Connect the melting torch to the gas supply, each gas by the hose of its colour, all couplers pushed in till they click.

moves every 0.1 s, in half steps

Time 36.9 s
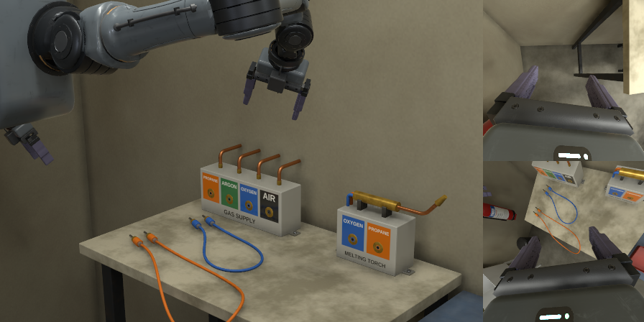C518 R513602653483583552595529485094e500535545 L356674799546587519553491416094e290606721

hold
B503500506
B509502521
B515503539
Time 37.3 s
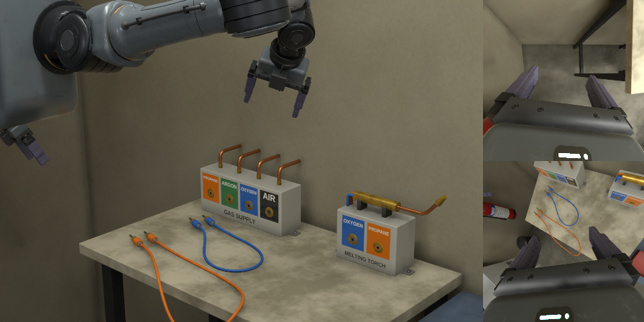C518 R514602661480583552595529489094e503536550 L350675800545587521556491418094e289606720

B520504549
B520504549
B516503538
B508502520
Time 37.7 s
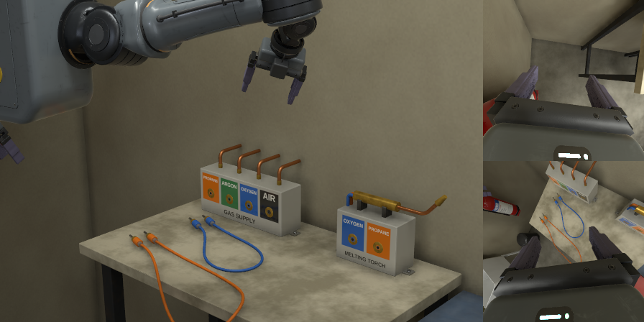C518 R512602685474583549596529502094e517535575 L331674802542587527567491426094e281606714

hold
hold
hold
hold
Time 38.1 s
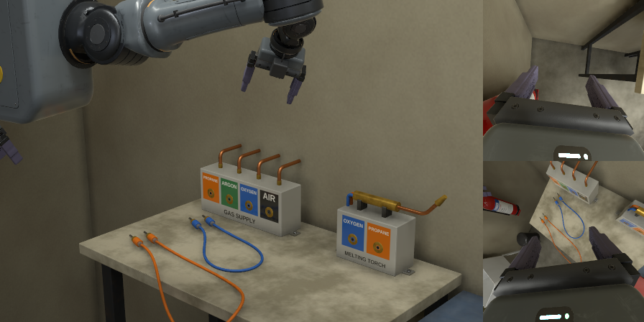C518 R512602685474583549596529502094e518535576 L331674801542587527567491426094e280606713

hold
R500520500503500498460
R501546502508500494460
R501572502513498491460
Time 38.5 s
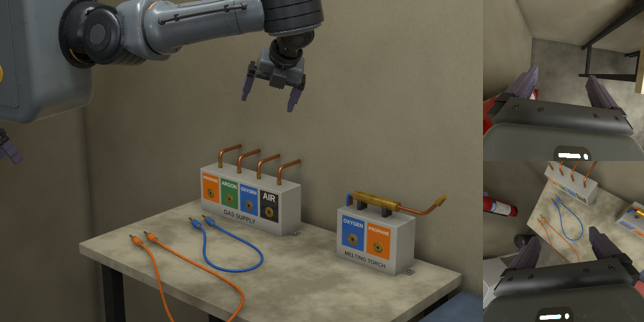C518 R512609685476582552596526504090e518540575 L331674801542587527567491426094e280606713

R502592503515498487500
R501604504517500486460
R501606504518500488464e489612473
R500606507520498487500e487574480
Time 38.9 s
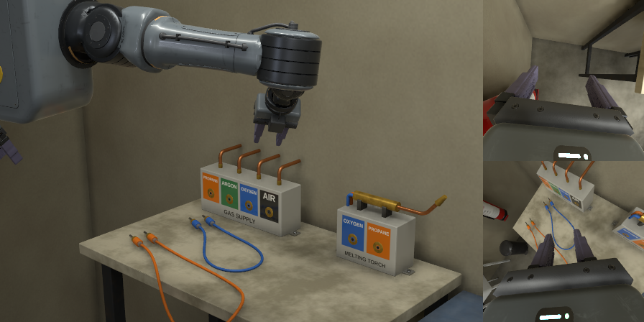C518 R512632686483576563598516508033e518561570 L331674801542587527567491426094e280606713

R501606509519498485500e484572487
R496602519519500485500
R486598533520500487500
R479596541517498489500
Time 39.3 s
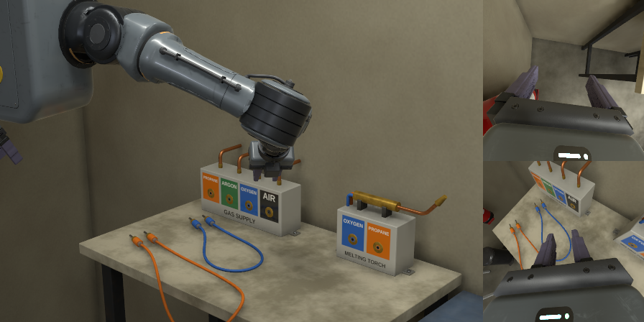C518 R510655691490568573599504510032e512583568 L331674801542587527567491426094e280606713

R473590550513494491500
R464578561506490494500
R456568571498488497500
R450556580496486498500
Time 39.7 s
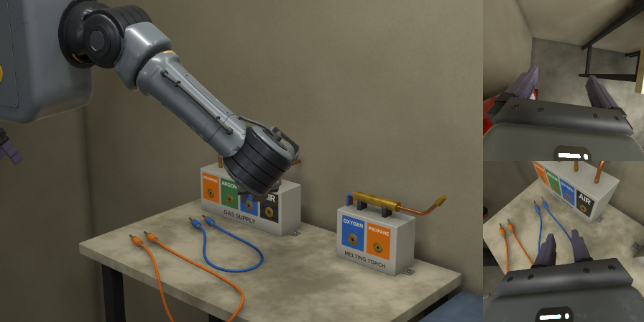C518 R502671706486566574598500518032e504606579 L331674801542587527567491426094e280606713

R445546583496484498500
R444534586494484499500
R446528587494484499500
R444526589494484499500e478538599
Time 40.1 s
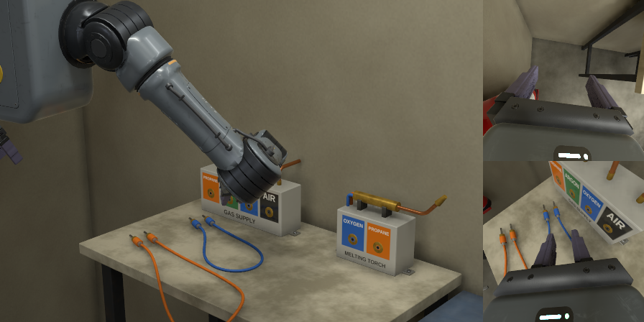C518 R489679725478569569595500531032e501619600 L331674801542587527567491426094e280606713

R443524587494486499500
R444524586496486498500
R450522580496486498500
R460518563496490498500
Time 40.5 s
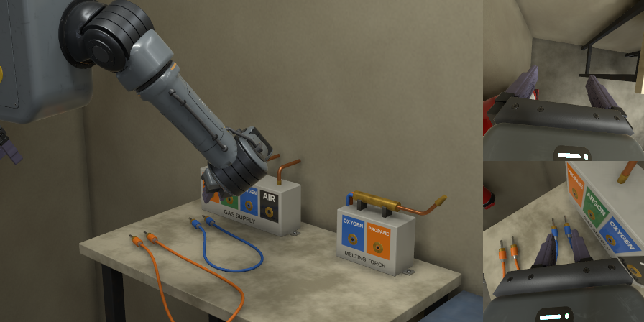C518 R477684744471571564591500541032e496623623 L331674801542587527567491426094e280606713

R471512543497494499500
R485506520498496501500
R496500505500498500500
hold
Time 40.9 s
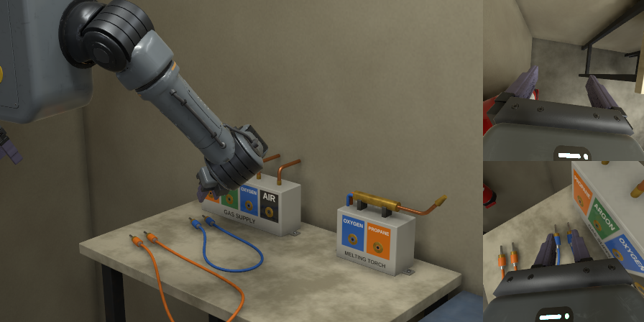C518 R474686748470572563590500543032e494623630 L331674801542587527567491426094e280606713

hold
hold
hold
R504518507
R506536513
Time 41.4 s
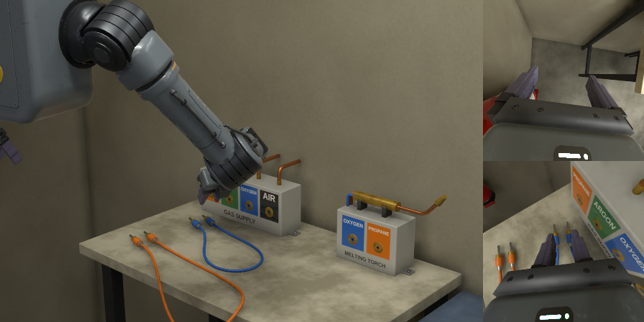C518 R475689749470572562590500543032e493623631 L331674801542587527567491426094e280606713

R503548519500502500500
R505556521
R502554518
R500546514
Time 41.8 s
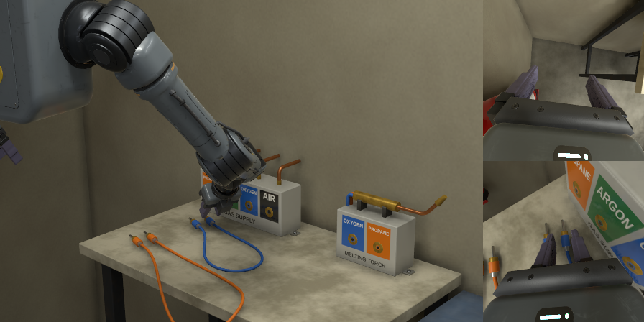C518 R476700753470572563591500543032e489623638 L331674801542587527567491426094e280606713

R498540511
R497534507
R498518504
hold
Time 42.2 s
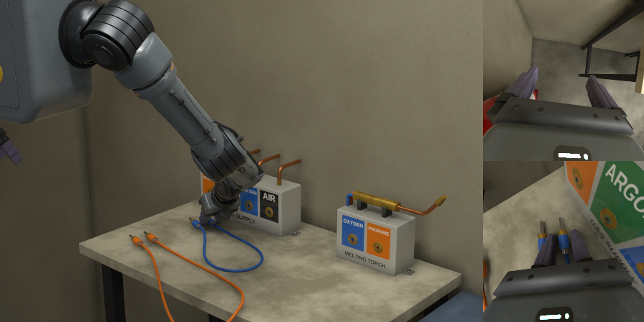C518 R475705754470572563590500543032e486623643 L331674801542587527567491426094e280606713

R500504500
R500504500500500500468
hold
hold
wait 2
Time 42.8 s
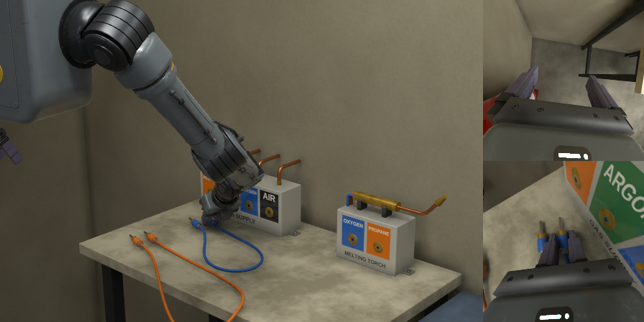C518 R475705754470572563591500543018e486623643 L331674801542587527567491426094e280606713

hold
hold
hold
R492484496
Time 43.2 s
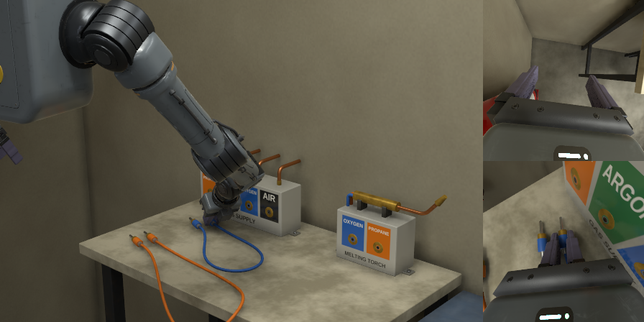C518 R476705754470572563591500542017e486623643 L331674801542587527567491426094e280606713

R492464488500502500500
R506440477500506500500
R519428461500512500500
R539432447500520500500
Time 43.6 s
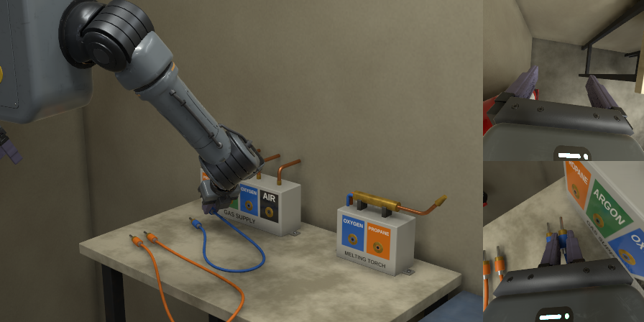C518 R476693749474572564593500538017e492624632 L331674801542587527567491426094e280606713

R556448436500528500500
R566464429501532502500
R569478424501532502500
R573488422500532500500
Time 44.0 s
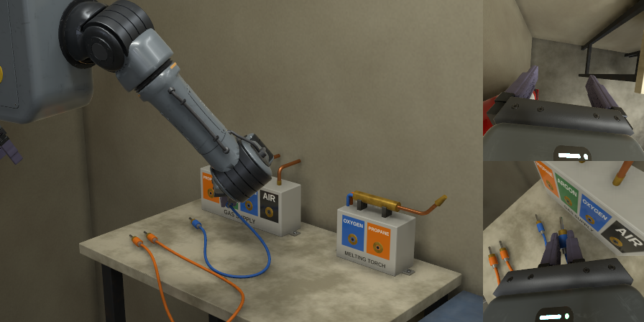C518 R490685734489572569599500516017e498622611 L331674801542587527567491426094e280606713

R573494422500534500500
R573500422500534500500
R572502420500532500500
R573502419500532500500
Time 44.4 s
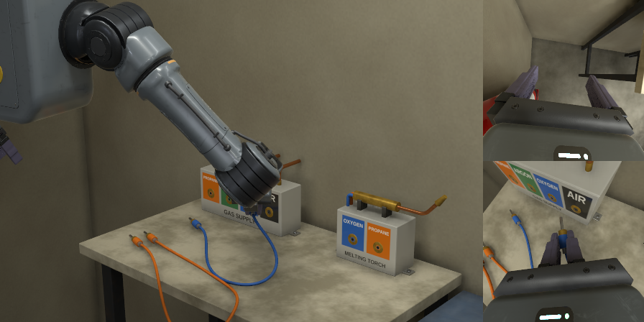C518 R506684716507572569599500490017e500617593 L331674801542587527567491426094e280606713

R573500419500532500500
R573500419499532498500e500472440
R573502419499532498500
R572506420500534500500
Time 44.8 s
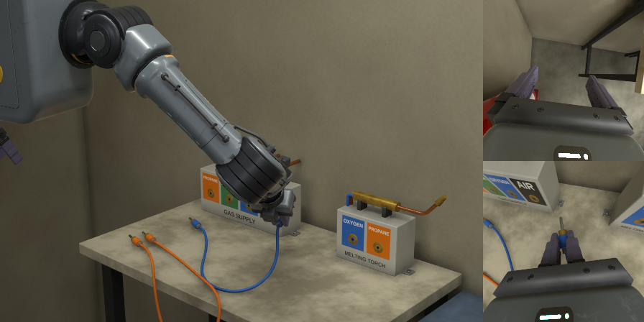C518 R521684700522572566595500469017e501610579 L331674801542587527567491426094e280606713

R572508420502534499500
R569518420500532500500
R568526422500532500500
R566530444499528498500
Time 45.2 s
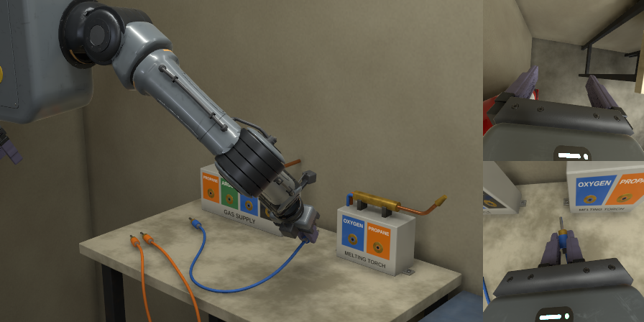C518 R538688680539572558582501443017e501605570 L331674801542587527567491426094e280606713

R559530465499524498500
R549520494500520500500
R538512513500514500500
R521506513500508500500
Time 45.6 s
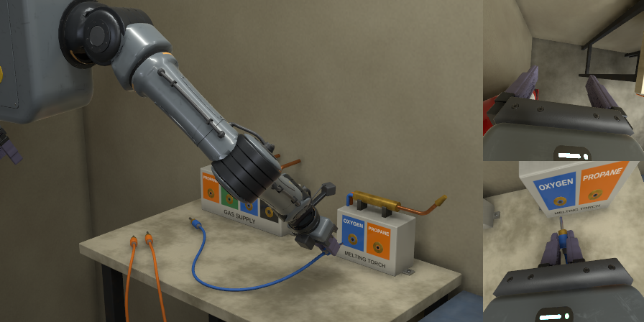C518 R550692677548572551573500431017e500609574 L331674801542587527567491426094e280606713

R503502505
hold
hold
hold
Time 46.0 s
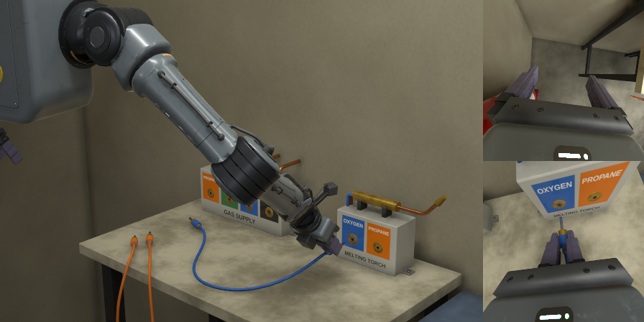C518 R550693677548572550572500431017e499609574 L331674801542587527567491426094e280606713

R500500500
hold
hold
hold
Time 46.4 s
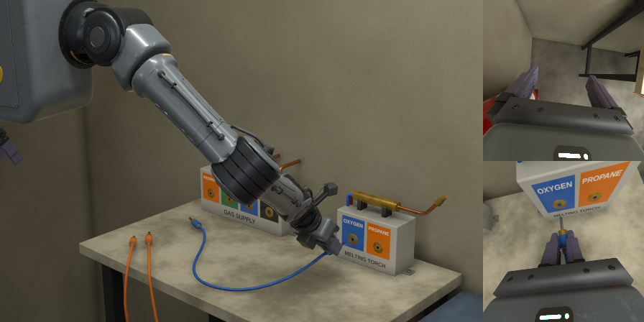C518 R550693677548572550572500431017e499609574 L331674801542587527567491426094e280606713

hold
hold
hold
hold
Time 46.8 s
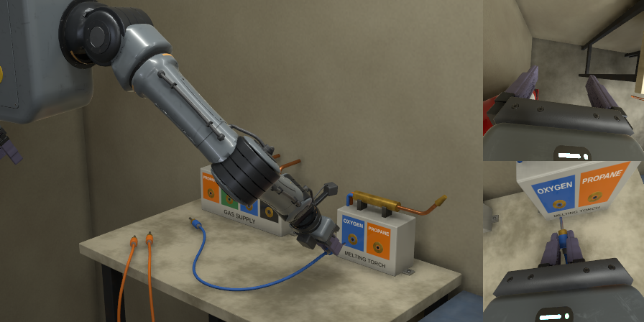C518 R550693677548572550572500431017e499609574 L331674801542587527567491426094e280606713

hold
hold
hold
hold
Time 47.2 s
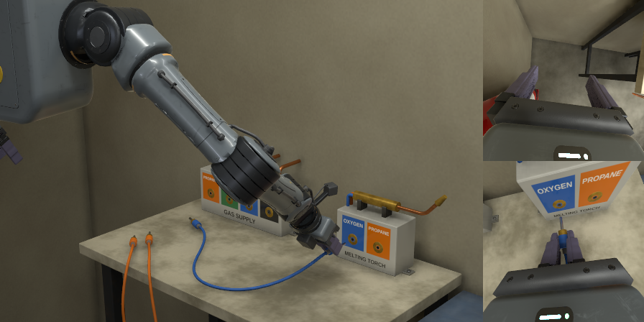C518 R550693677548572550572500431017e499609574 L331674801542587527567491426094e280606713

hold
hold
hold
hold
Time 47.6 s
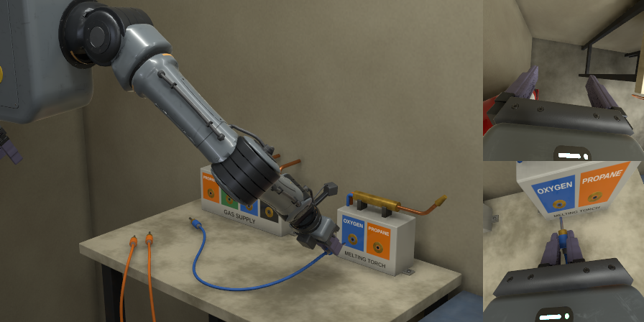C518 R550693677548572550572500431017e499609574 L331674801542587527567491426094e280606713

hold
hold
hold
hold
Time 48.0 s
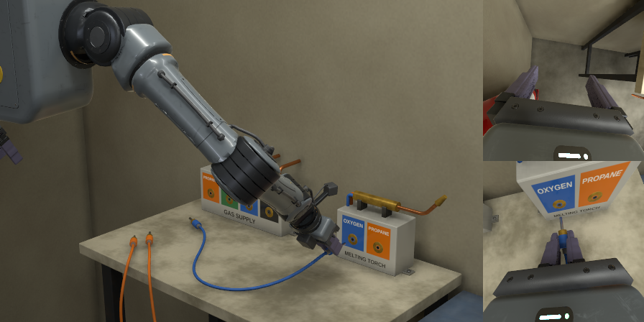C518 R550693677548572550572500431017e499609574 L331674801542587527567491426094e280606713

hold
hold
hold
hold
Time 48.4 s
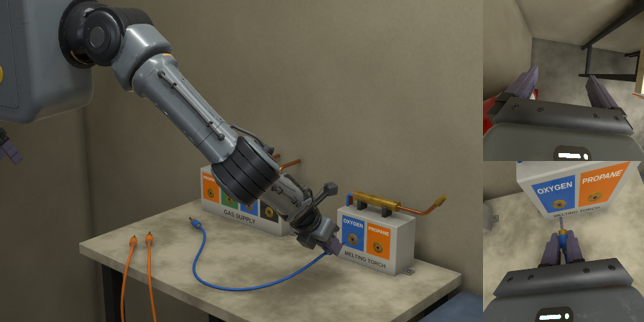C518 R550693677548572550572500431017e499609574 L331674801542587527567491426094e280606713

hold
hold
hold
hold
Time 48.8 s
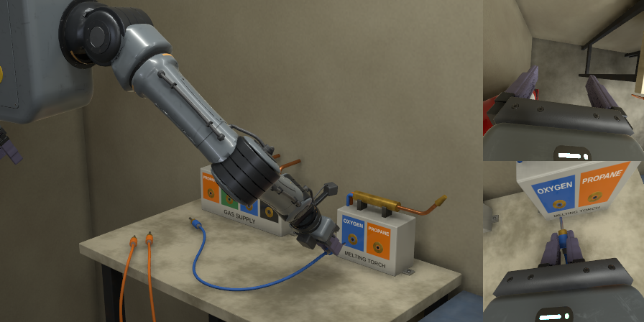C518 R550693677548572550572500431017e499609574 L331674801542587527567491426094e280606713

hold
R511498509
R522496519
R525498522e500514522
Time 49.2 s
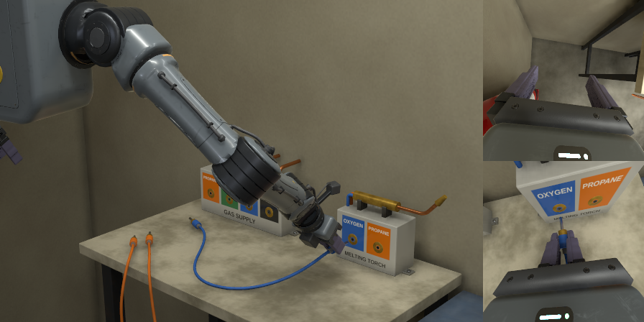C518 R553692679548572550572500431017e500610576 L331674801542587527567491426094e280606713

R519500521e497514521
R518500519e500510522
R522498522e503510522
R526494524503500498500
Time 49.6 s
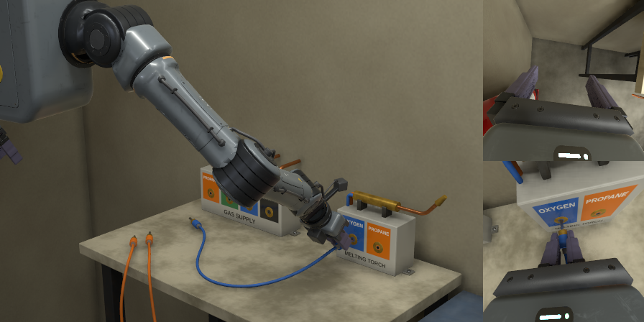C518 R557693684548572550572500431017e500613581 L331674801542587527567491426094e280606713

R526490524505500497500
R533484531507502496500
R537480533508502494500
R544476540509502492500
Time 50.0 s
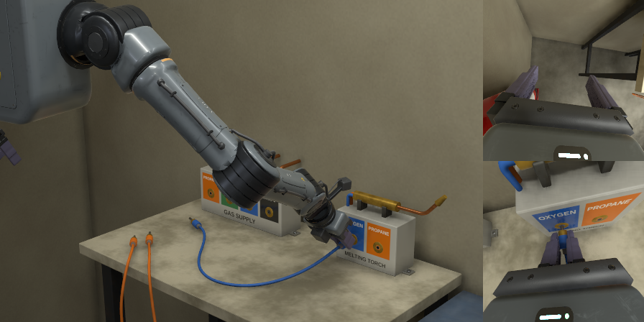C518 R559693686548572551572501431017e500614584 L330675800541587526567491426094e280606713

R550474546
R547474541
R538474532512502492500
hold
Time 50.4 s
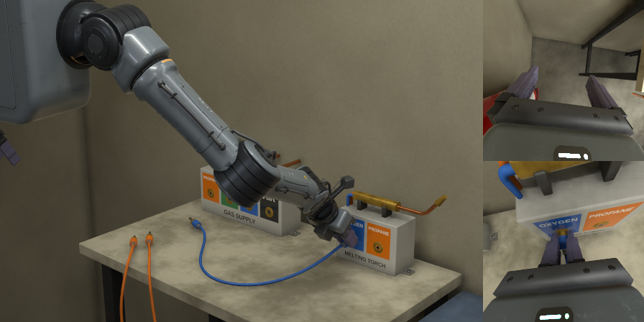C518 R561693688548572550572501430017e501615587 L330675800541587526567491426094e280606713

hold
hold
R523482520507500493500
R511490509504500495500
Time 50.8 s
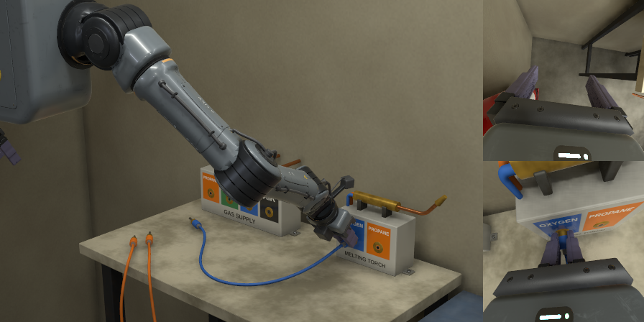C518 R561693688548572550572500430017e501615587 L330675800541587527567491426094e280606713

R504496502501498497500
R499500498500498500500
R499500498
hold
hold
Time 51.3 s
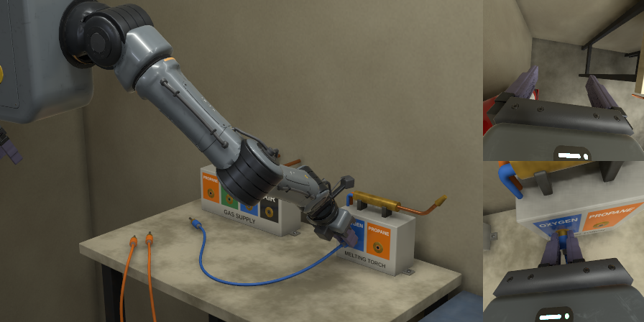C518 R561693688548572550572500431017e501614586 L331674801542587527567491426094e280606713

R498500497500500500515
hold
hold
hold
hold
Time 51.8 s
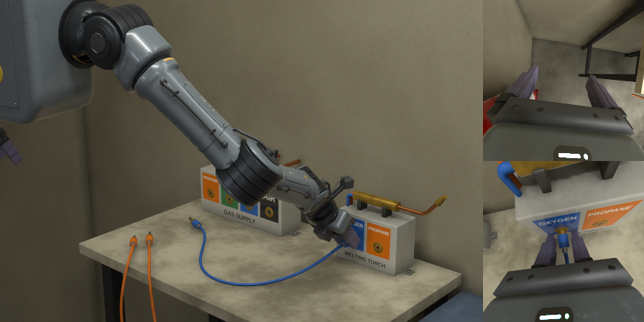C518 R560693687548573550572500431032e501614585 L331674801542587527567491426094e280606713

hold
hold
hold
R491484494
R481464486
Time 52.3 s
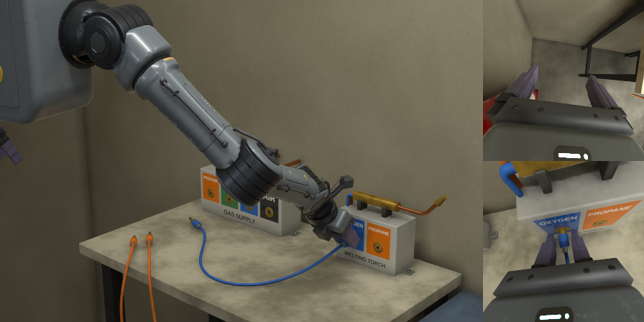C518 R559691687548572550572500431032e501613584 L331674801542587527567491426094e280606713

R467450486500496500500
R450446498500492500500
R430460525500482500500e501486480
R417480549500470500500e497504502
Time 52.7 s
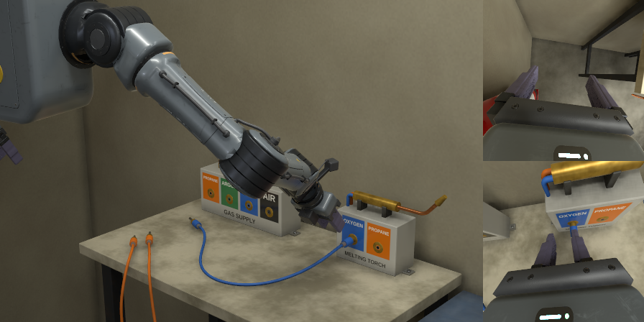C518 R549681687544572553577500436032e503608577 L331674801542587527567491426094e280606713

R410492563500466500500
R411496568500464500500
R410498570500464500500
R409500569500462500500
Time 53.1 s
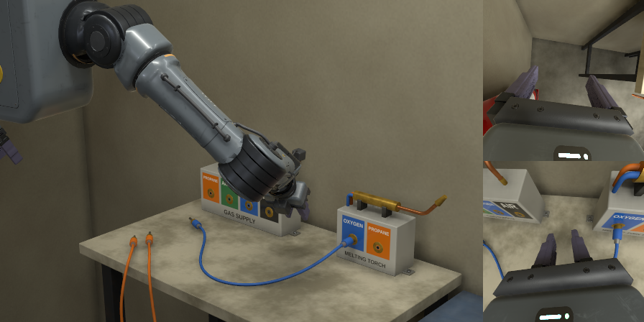C518 R529680702528572563591500459032e502611583 L331674801542587527567491426094e280606713

R409500569501462502500
R411500568501464502500e493528546
R411500568500464500500e489528551
R408500567500462500500e492524556
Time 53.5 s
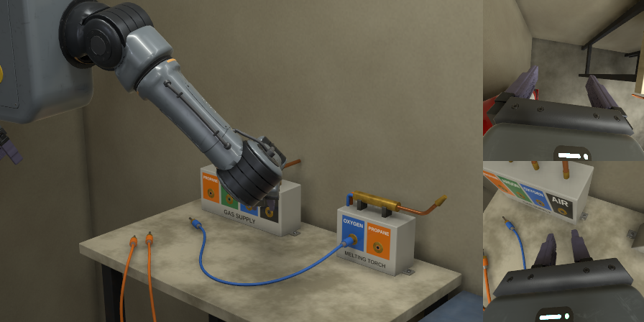C518 R508680717509572568599500487032e501617593 L331674801542587527567491426094e280606713

R409500566501462502500
R410504563501464502500
R410508563500464500500
R410514563500464500500
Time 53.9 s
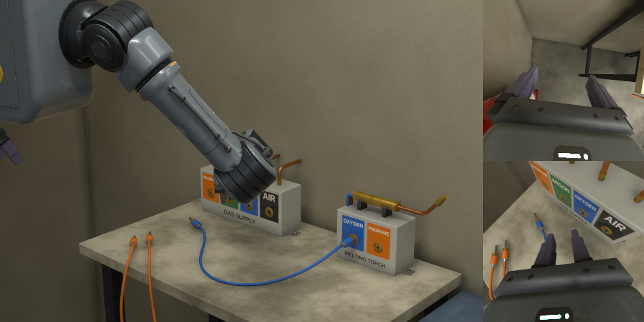C518 R488681731489572569599500515032e499621608 L331674801542587527567491426094e280606713

R415522560500464500500
R423530554500466500500e475512577
R440528540500474500500
R460522527500482500500
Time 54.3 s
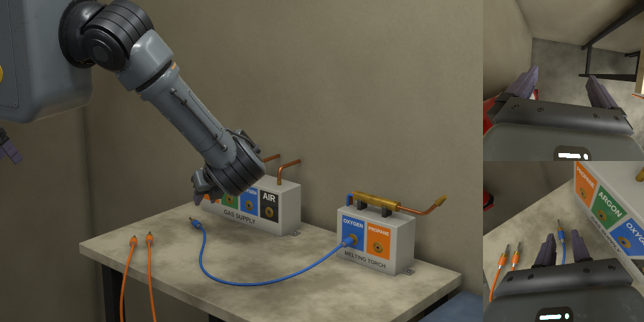C518 R471687744473572564592500539032e494624624 L331674801542587527567491426094e280606713

R482514512
R495504503
hold
hold
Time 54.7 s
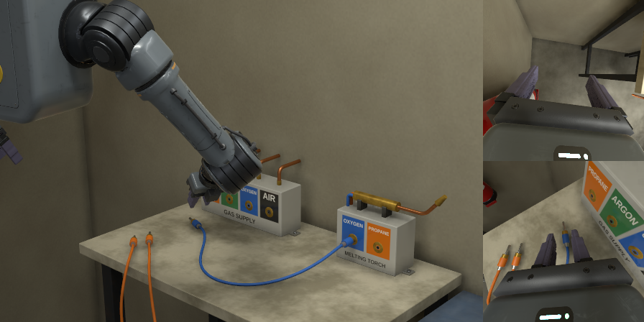C518 R468688745471572563591500542032e493624627 L331674801542587527567491426094e280606713

hold
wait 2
R498514504
R495530511
R493542514
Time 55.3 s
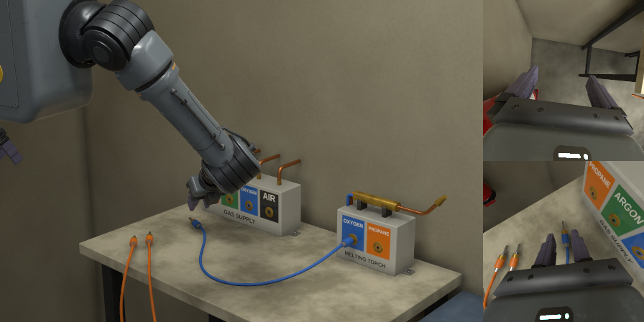C518 R468692746471572563591500542032e492624629 L331674801542587527567491426094e280606713

R494546516
R495544513
R493540512
R496536508
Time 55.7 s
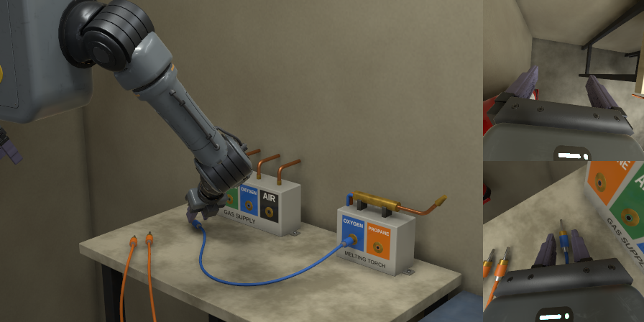C518 R467701749471572563591500543032e488626635 L331674801542587527567491426094e280606713

R496530505
R498518504
hold
R501502502500500500500
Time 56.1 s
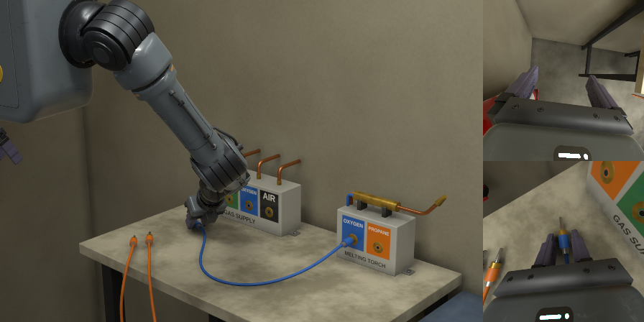C518 R466705750471572563590500543032e486626637 L331674801542587527567491426094e280606713

R501502502500500500468
hold
hold
hold
hold
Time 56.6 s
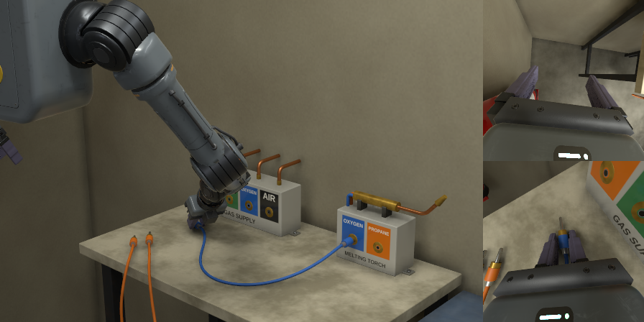C518 R466705750470572563590500543024e486626637 L331674801542587527567491426094e280606713

hold
hold
hold
R499482498
R501464497
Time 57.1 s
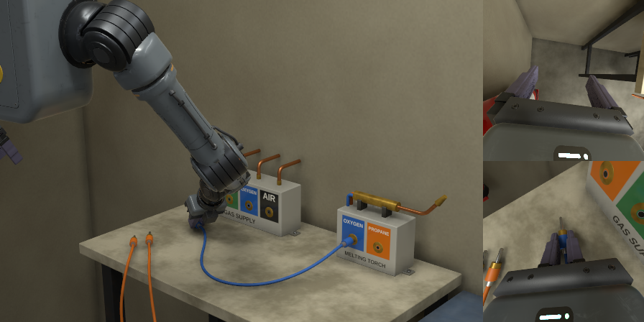C518 R466704750470572563590500543017e487626636 L331674801542587527567491426094e280606713

R509454492500506500500e513502469
R516456484500512500500
R515470480500522500500
R518482483500532500500
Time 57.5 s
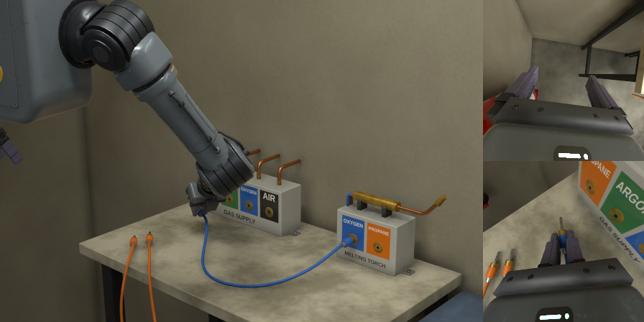C518 R469695747477572565594500533017e489627628 L331674801542587527567491426094e280606713

R518490483500536500500
R521494481500536500500
R523496480500536500500
R521496481502536499500
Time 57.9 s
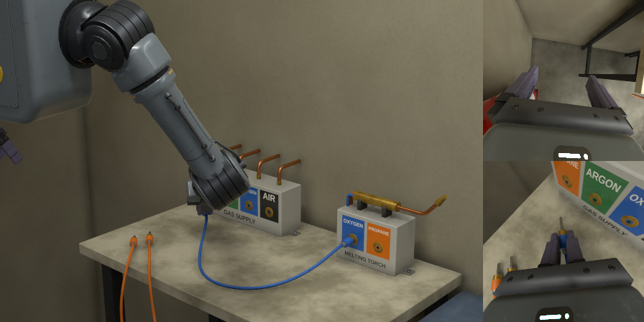C518 R473693743495572569600500506017e487630619 L331674801542587527567491426094e280606713

R520496479502536499500e476516468
R520498477500534500500
R522498478500536500500
R523498480500536500500
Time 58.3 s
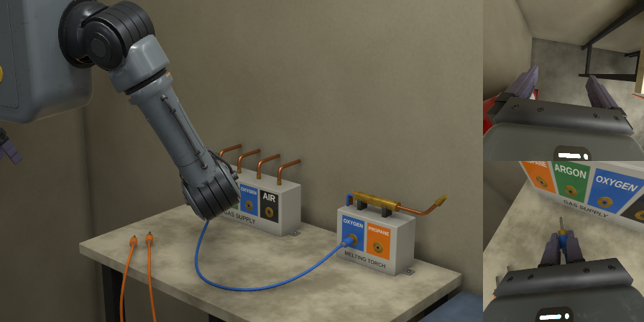C518 R478693738515572568598500479017e482633613 L331674801542587527567491426094e280606713

R524498482500536500500
R527500482500536500500
R527500489500536500500
R529500497499536498500
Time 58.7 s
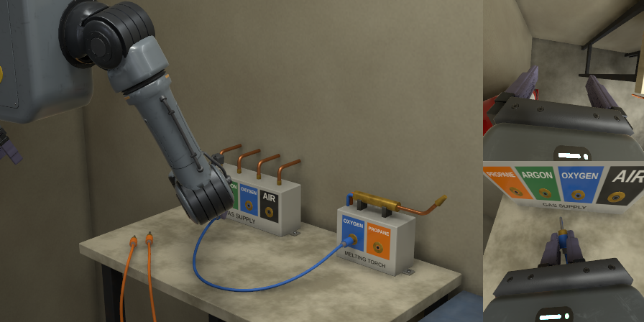C518 R484693734532572561588501453017e479634613 L331674801542587527567491426094e280606713

R529500504499534498500e482506534
R526502509502532499500e480506538
R517502508502526499500
R512500507499518498500
